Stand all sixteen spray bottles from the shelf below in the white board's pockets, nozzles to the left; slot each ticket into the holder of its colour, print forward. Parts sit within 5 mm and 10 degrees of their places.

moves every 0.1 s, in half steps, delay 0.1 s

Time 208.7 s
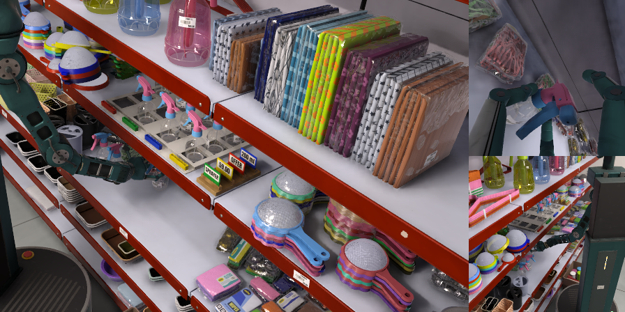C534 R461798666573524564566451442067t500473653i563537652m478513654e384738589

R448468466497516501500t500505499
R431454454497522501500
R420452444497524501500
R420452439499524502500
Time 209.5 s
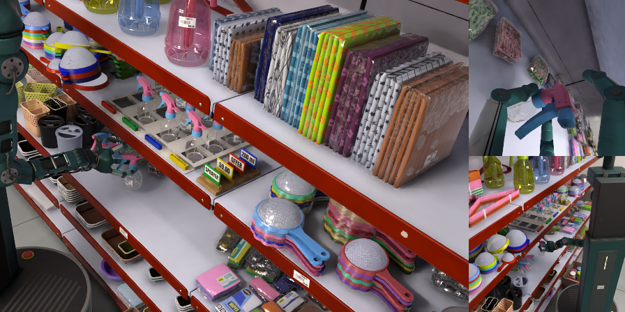C534 R433782644587529539549451428067t500475653i563537652m477513654e348740558

R436462434501516503500
R442460436499516502500
R449456444499516502500
R456448452499516502500
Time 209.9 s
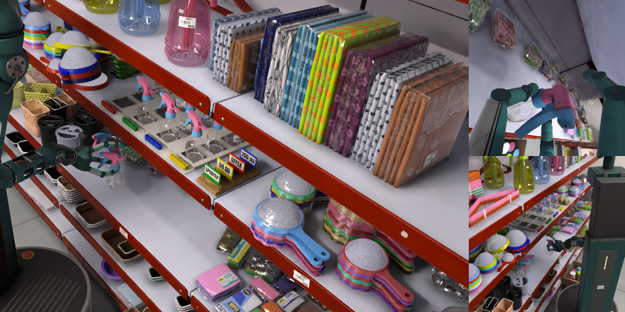C534 R420774631591531529541451423067t500475653i563537652m477513654e345734541

R469432467499518502500
R481416484500522500500
R488402506501526498500
R492394521500528496500
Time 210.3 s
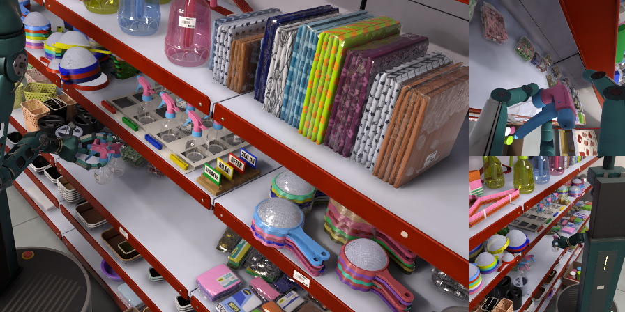C534 R414759625593532517532451419067t500475653i563537652m477513654e356734537

R491390529500530496500
R487390532499530493500
R483392530498530495500
R480392528498530495500
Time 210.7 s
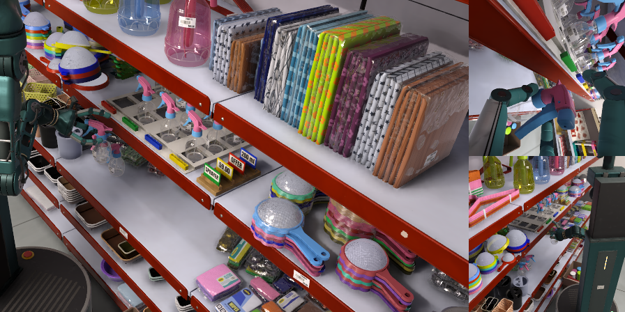C534 R412736630596528498513451414067t500475653i563537652m477513654e362741560

R478392527499528497500
R481392526498528499500
R492394534498526499500
R507400546499526497500
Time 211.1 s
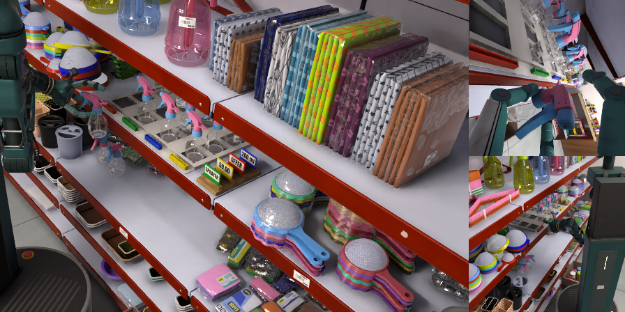C534 R407714634594527479495450413067t500475653i563537652m477513654e358740594

R527418560500524496500
R544438570502522496500
R559468580503520495500
R568492584505520494500
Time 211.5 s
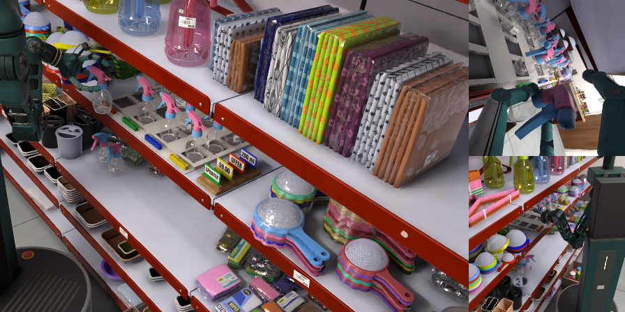C534 R413698647590525464480451415067t500475653i563537652m477513654e360729619

R578510582504520495500
R585516577504518497500
R596514559503518499500
R605508540504518500500
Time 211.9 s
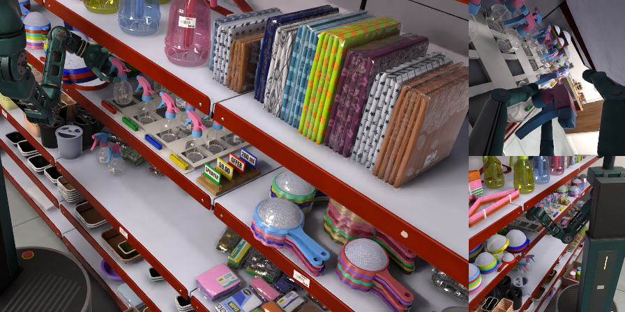C534 R430699663584523450465453419067t500475653i563537652m477513654e370721630

R609502508502518501500
R608500483501518503500
R599500470499516502500
R584502467499514502500
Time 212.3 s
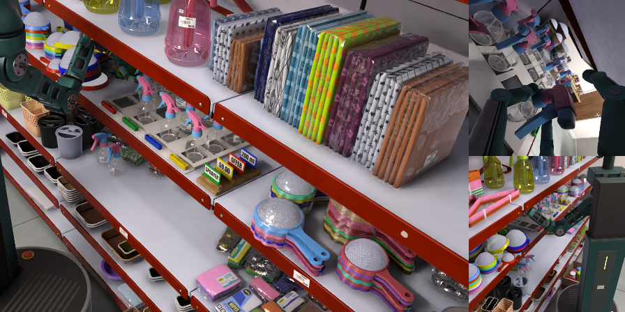C534 R452699663575524439454453425067t500475653i563537652m477513654e383713633

R564506473499510502500
R545510480500506500500
R525508490500504500500
R509504495
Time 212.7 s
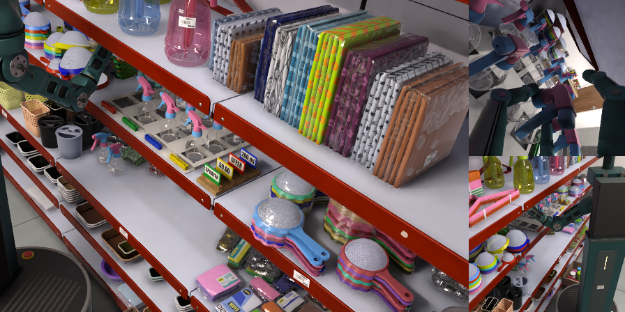C534 R464701658570524433449452429067t500475653i563537652m477513654e390712632

hold
R498500499500498500500
hold
R500500500
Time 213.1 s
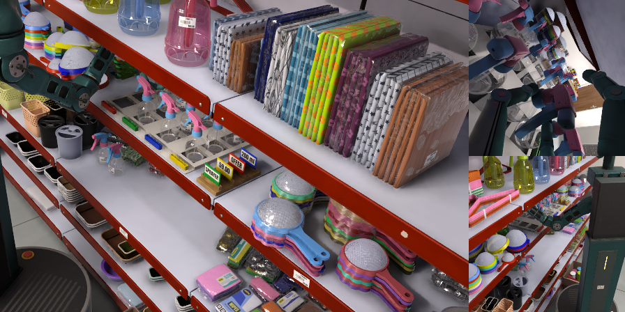C534 R464701658570524433449452429067t500475653i563537652m477513654e390712632

hold
R497508501
R495516502500502500500
R495522502
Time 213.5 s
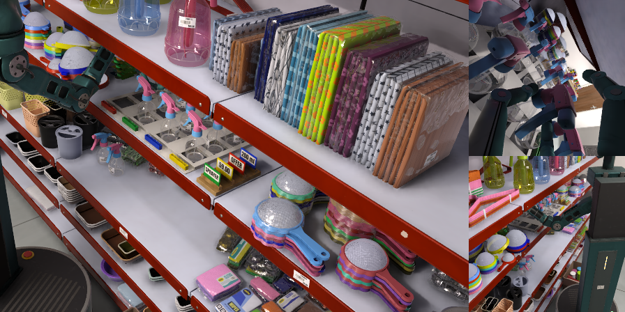C534 R464702658570524433449452429067t500475653i563537652m477513654e389712632

R497522501
R500520500
R500516500
R504510497
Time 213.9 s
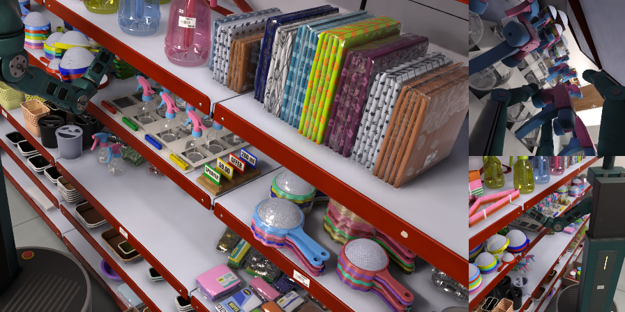C534 R464706658570524433448452429067t500475653i563537652m477513654e389714631

R505504494
hold
R503502499
hold
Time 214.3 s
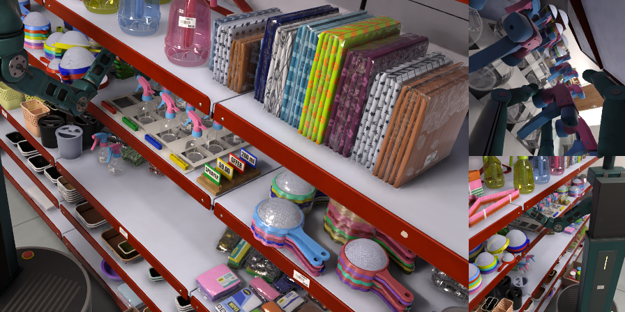C534 R464707657570524433448452429066t500475653i563537652m477513654e389714630

hold
Rt500494499m495503500
Rt500496498m496502499
Rt500496498
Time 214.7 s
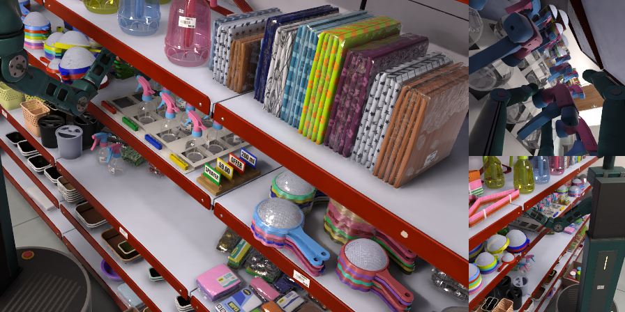C534 R464707657570524433448452429071t500472652i563537652m475515654e389714630

Rt500493500m496502499
Rt500490501m495503499
Rt500489501
Rt500493501m495503500
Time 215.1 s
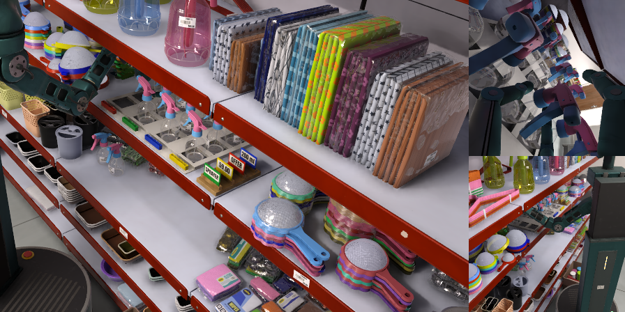C534 R464707657570524433448452429080t500462652i563537652m470517653e389714630

Rm495503500
hold
hold
hold
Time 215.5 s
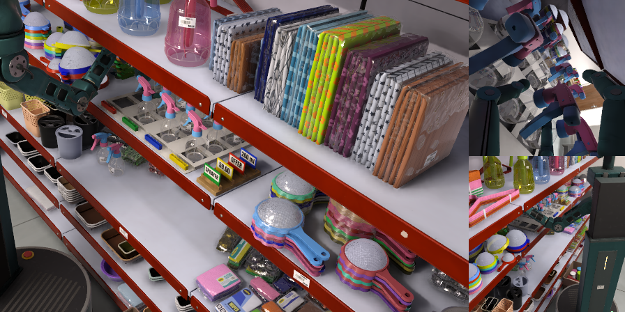C534 R464707657570524433448452429086t500459653i563537652m466520653e389714630

R484498519500494500500
R464498538501486498500
R437500552503476495500
R417504549503468495500
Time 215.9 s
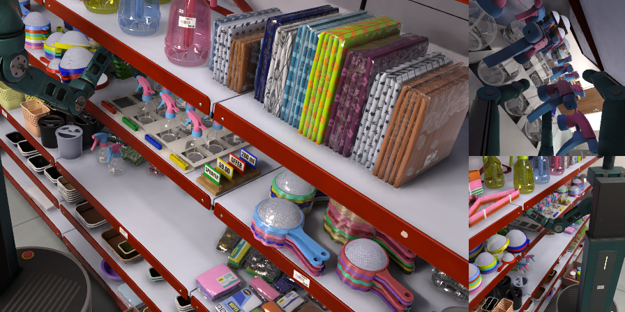C534 R458707664576524440454453424087t500459653i563537652m465520653e384716631

R404510529500462496500
R404514505499460497500
R408518484499460497500
R408520474499460497500
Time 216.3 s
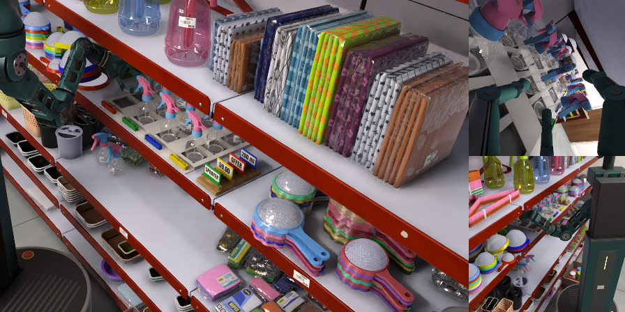C534 R439709668591522464477455414087t500459653i563537652m465520653e371727621

R409522467499460497500
R412522466497462496500
R415522465497462496500
R417522465498462499500
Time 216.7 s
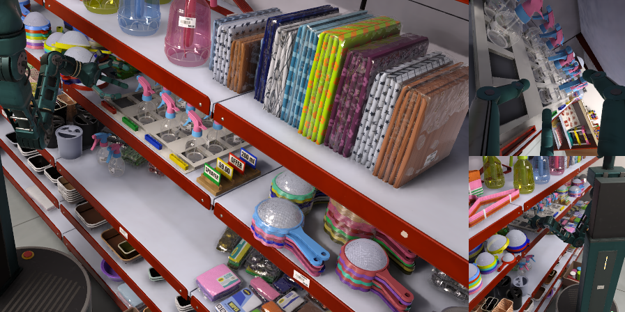C534 R420714662598519491501454411087t500459653i563537652m465520653e362738601

R420522464500462500500
R422526464499462497500
R425530466499460497500
R431534469499460497500
